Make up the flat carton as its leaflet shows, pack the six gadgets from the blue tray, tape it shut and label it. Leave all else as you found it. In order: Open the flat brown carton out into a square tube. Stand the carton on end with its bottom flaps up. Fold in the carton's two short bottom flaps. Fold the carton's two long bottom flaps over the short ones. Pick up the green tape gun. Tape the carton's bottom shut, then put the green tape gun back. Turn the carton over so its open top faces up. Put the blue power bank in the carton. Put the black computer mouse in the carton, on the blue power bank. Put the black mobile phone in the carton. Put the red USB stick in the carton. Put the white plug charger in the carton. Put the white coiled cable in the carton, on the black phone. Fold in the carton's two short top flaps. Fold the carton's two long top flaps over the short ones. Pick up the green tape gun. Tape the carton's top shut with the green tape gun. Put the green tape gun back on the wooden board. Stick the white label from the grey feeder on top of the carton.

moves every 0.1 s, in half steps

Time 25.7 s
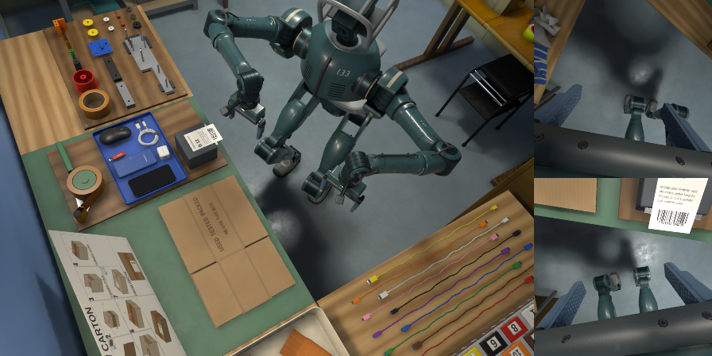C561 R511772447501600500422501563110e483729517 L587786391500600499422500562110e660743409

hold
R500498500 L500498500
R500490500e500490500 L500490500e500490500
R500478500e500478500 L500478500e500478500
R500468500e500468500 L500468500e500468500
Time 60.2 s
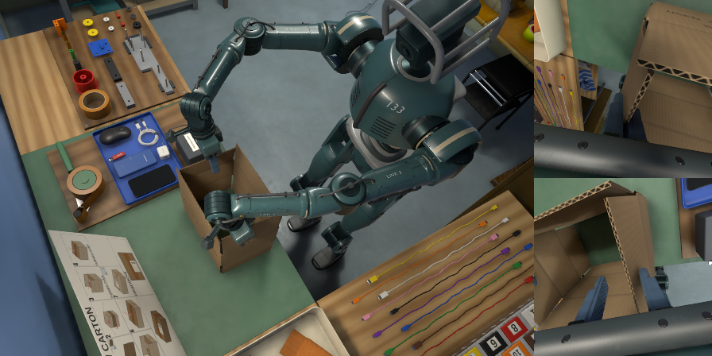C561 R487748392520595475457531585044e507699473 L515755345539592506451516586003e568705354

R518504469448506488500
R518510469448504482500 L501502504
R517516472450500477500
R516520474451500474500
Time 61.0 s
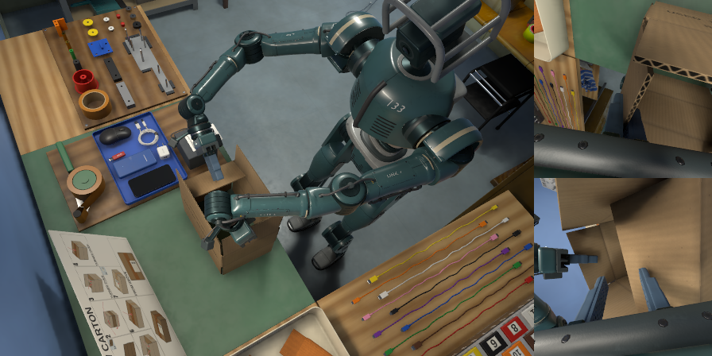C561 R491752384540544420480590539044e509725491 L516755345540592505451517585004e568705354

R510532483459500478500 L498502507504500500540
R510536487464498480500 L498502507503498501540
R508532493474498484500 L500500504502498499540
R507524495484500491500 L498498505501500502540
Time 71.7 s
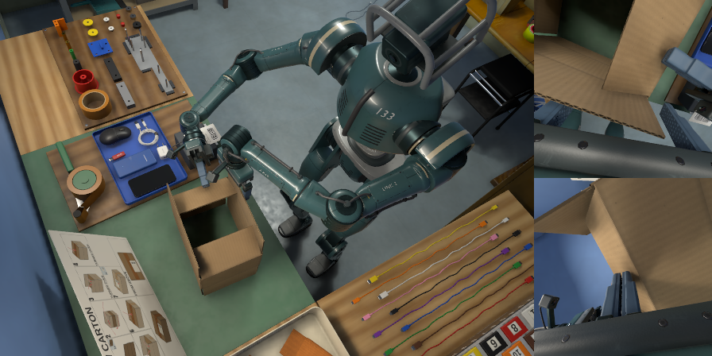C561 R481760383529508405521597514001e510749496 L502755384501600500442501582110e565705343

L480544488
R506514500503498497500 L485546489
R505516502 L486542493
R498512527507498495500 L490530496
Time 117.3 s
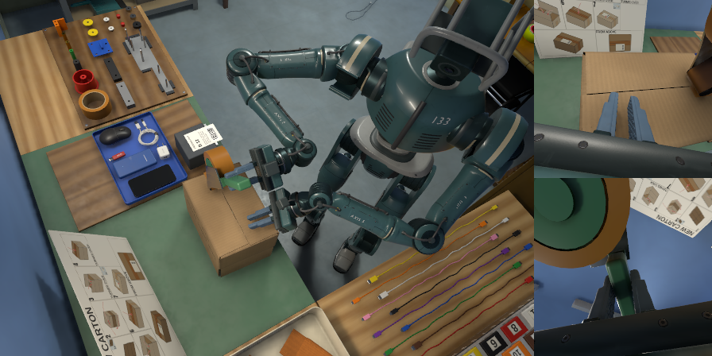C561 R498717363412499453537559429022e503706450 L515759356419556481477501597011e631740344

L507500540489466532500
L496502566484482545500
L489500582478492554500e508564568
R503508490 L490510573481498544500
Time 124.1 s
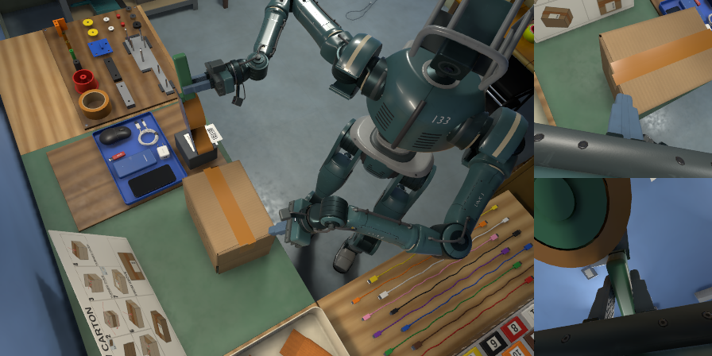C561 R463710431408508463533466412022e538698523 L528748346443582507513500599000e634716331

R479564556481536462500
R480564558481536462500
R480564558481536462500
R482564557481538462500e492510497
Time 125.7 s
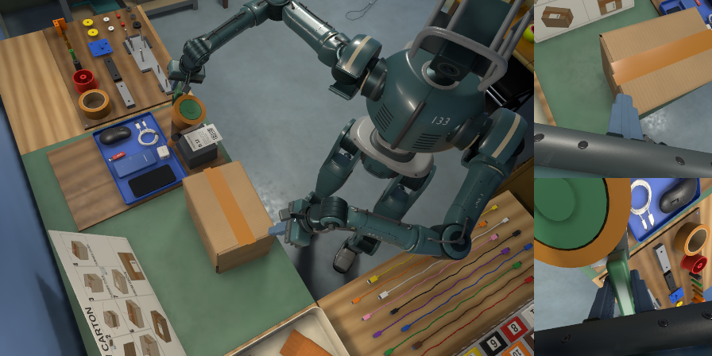C561 R449767479467594513406470482022e528701515 L528749346443582507513500599000e634717331

R491556549479536463500
R491556549480536461500
R491550542481534462500
R493528526487522479500
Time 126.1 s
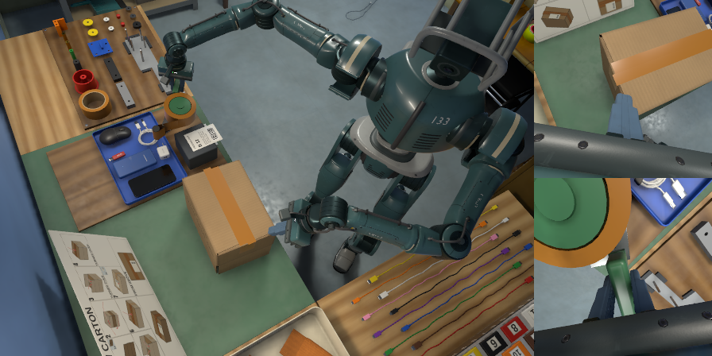C561 R447780489497600503401497510022e519703505 L528749346443582507513500599000e634717331

hold
R503496501
hold
hold
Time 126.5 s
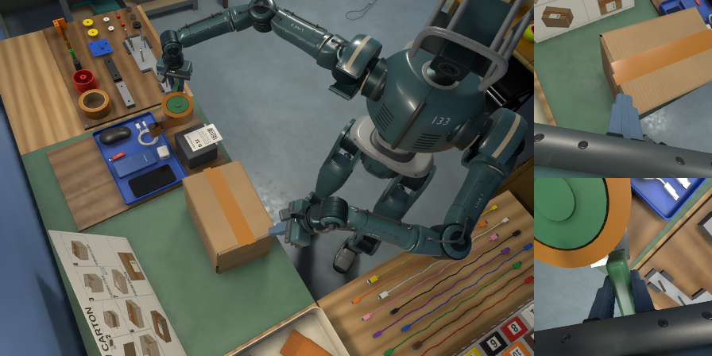C561 R447781490499600502401499513022e518703504 L528749345443582507512500599000e634717331

hold
hold
R500494500
hold
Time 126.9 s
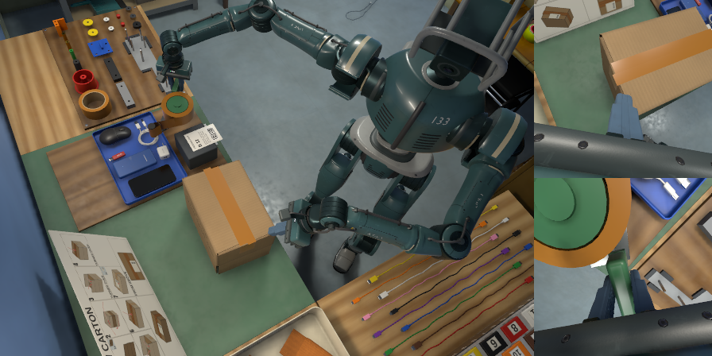C561 R447781490499600502401499513022e518703504 L528749345443582507513500599000e633717331

hold
R502496499496500500500
hold
B500499501
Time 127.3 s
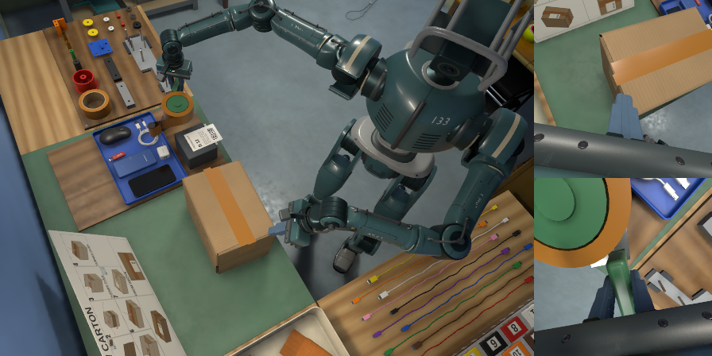C561 R447780490499600501401499513022e518703504 L528749346443582507513500599000e633717331

B499497503
R499498498 B498494506
B496491509
B495487512
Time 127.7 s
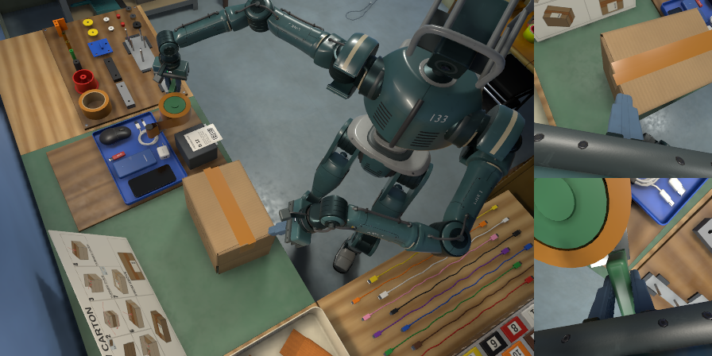C561 R444780489499600501401499511022e515703504 L528749346443582506510500599000e634717333

B494484515
R500496500497500499500 B493481518
B492478521
B491476524
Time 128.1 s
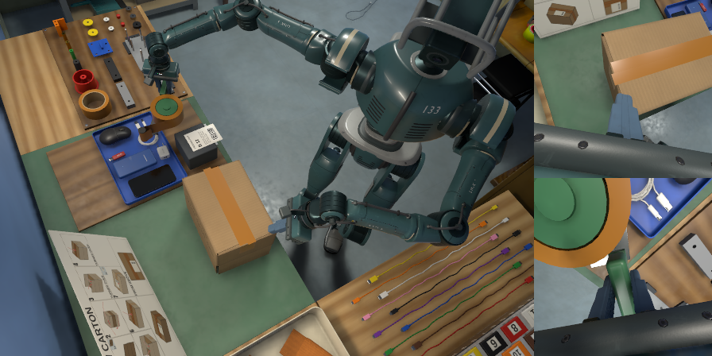C561 R437780486500600501400500507022e507703504 L528749347443582503506500600000e634717340

R502498499496500500500 B490473526
B490471528
B489468530
B488466533
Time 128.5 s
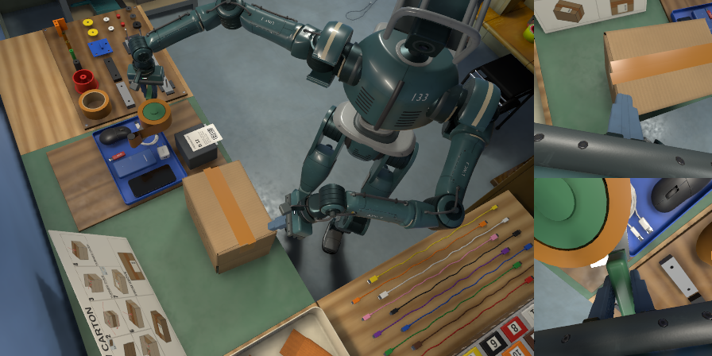C561 R425780479500600500400500498022e494703504 L528749349443582498497500600000e634717351

B488465534
B488464535
B487463536
B486461538
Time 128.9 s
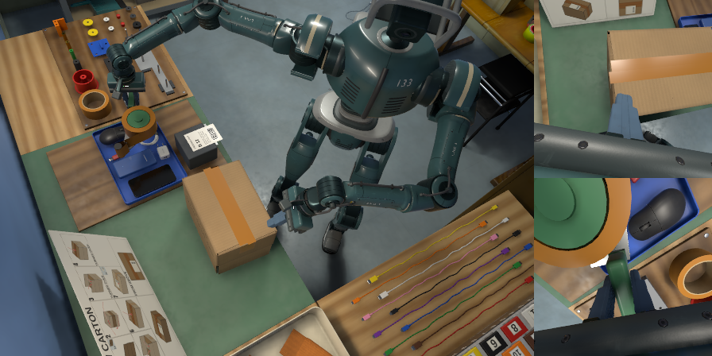C561 R410780468500600500401500486022e477703501 L527749351443582492485500599000e633717364

B486460538
B486460539
B486460539
B486460538
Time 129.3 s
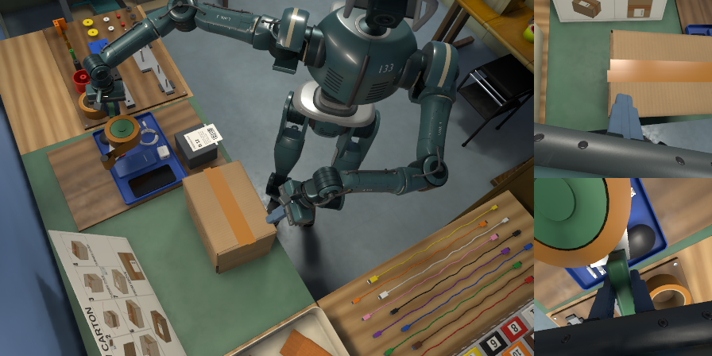C561 R396780456500600500403500474022e459703497 L527749354445582485474500596000e630717379

B487461538
B487462538
B487462536
B487463535
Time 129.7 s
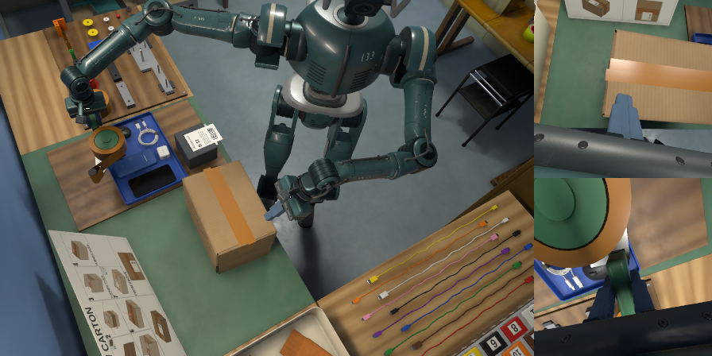C561 R384780443500600500407500464022e442703490 L525749356447582479463500593000e625717393

B488465534
B488467532
B489469530
B490471528
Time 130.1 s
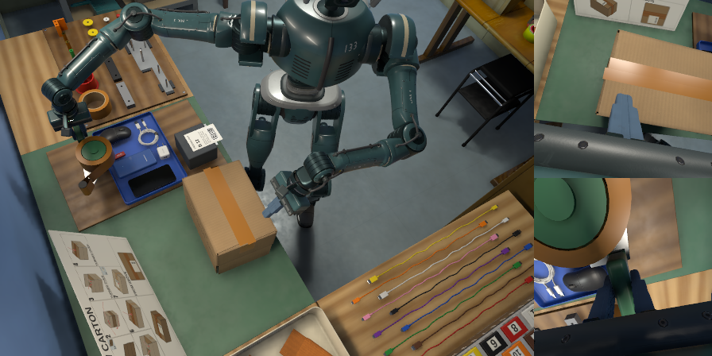C561 R376780431500600500411500455022e428703483 L524749358449582474454500589000e620717404

B490473526
B491476524
B492479521
B493481518
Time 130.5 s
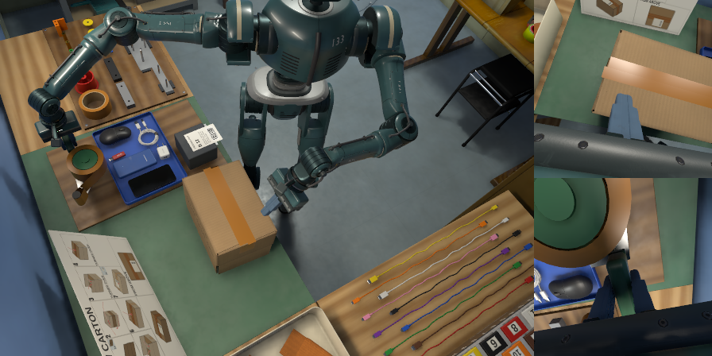C561 R370780422500600500414500449022e418703477 L524749359451582470448500586000e616717412

B494484515
B495487513
B497491509
B498494506
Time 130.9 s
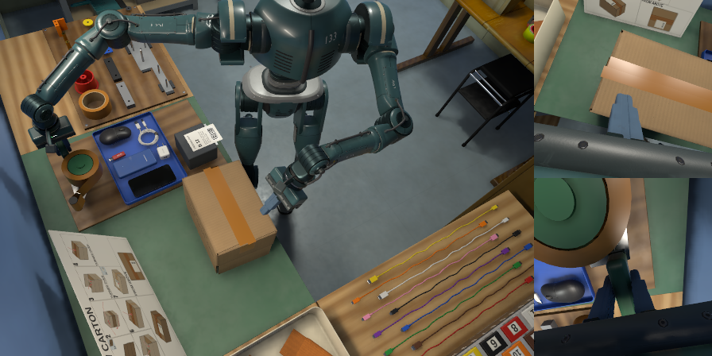C561 R367780417500600500416500446022e413703473 L523749359452582469445500584000e613717416

hold
hold
hold
hold
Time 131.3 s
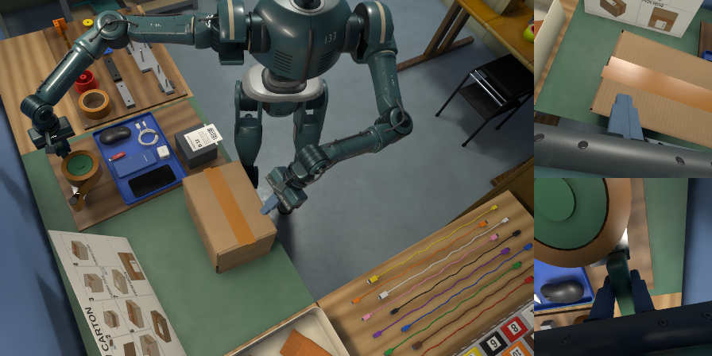C561 R367780416500600500416500446022e412703473 L523749359452582468445500584000e612717417

hold
R493538505 L529506512498506505540
R487578510499500496500 L556512523496510512540
R485592510 L571516526497512514540
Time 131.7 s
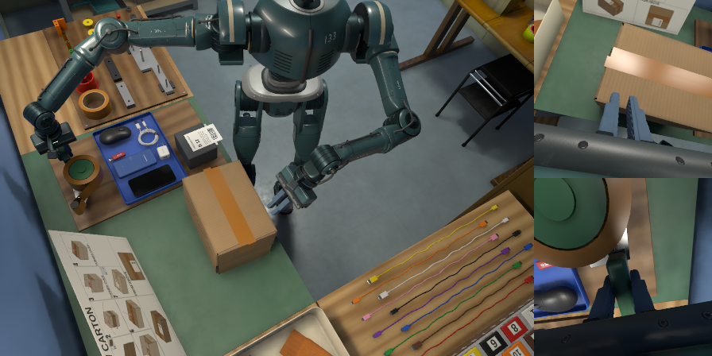C561 R365792417501600500416500446022e413704468 L531750362446579470449498586016e620720419

R484584509 L569514527496512512540
R488568507 L567514527496512512540
R496548501 L567514527497512514540
R502526499 L569514527497514514540
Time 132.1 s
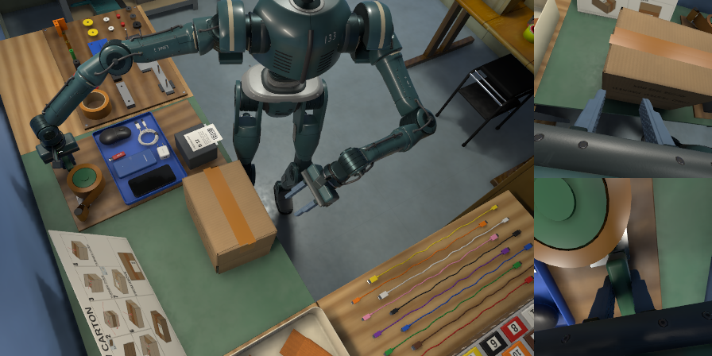C561 R363806418500600500416500446022e416711456 L545753368436572473457496590052e637727427

R502512499500502500528 L569514527496514512540
L567514527496512512540e562516553
R502492499 L567514527497512514540
R502450499 L567514527497512514535
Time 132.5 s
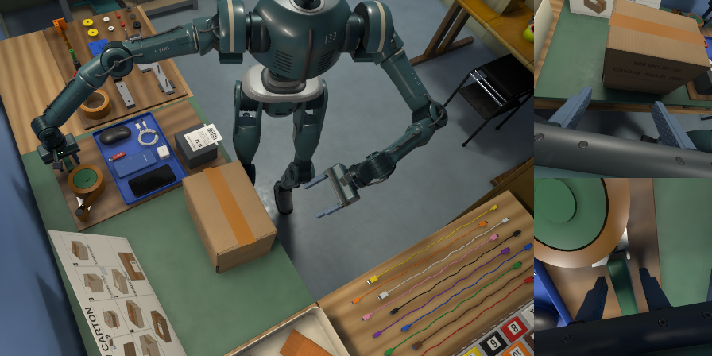C561 R364805418500600500416500446049e417712455 L560756373427564478467495594088e651732439

R505406496499502498460 L567514527496512512500
R518390474496510495460 L568514529496514512500
R531394449494520491460 L567514527496514512500
R541398434495526487463 L568516525497512514500
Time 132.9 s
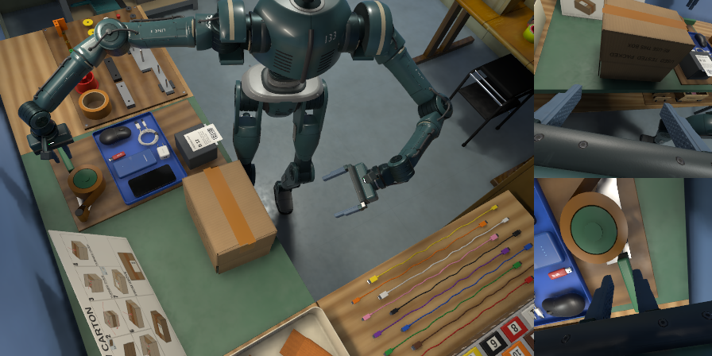C561 R368782411505600496411502455023e413704466 L575759379419556483476495597110e659735450

R550404437494528485500 L569514527497512514500
R580432453497532482500 L569514527494512513500
R609462472501536476500 L567512527494512513500
R626478482502538473500 L567514527496514512500e518500534
